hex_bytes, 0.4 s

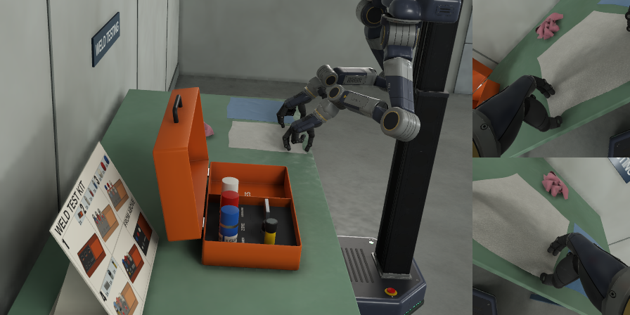R 275 821 2242, -3 100 -1, -100 -3 0, 49, tips 15 15 125, 23 79 126, 6 80 126, -10 40 66, -21 39 59. L 281 821 2011, -4 100 0, 100 4 0, 51, tips 15 -14 124, 24 -80 125, 7 -80 125, -10 -40 66, -21 -39 60. Base. Camera 837, 3 40 92, 100 -7 0

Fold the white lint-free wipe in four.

7FD81C8018008008007F87F27F17FB8008008008008008008008008008008008007F77E57F480080080081B800800800800800800800800800800800800800800800800800800
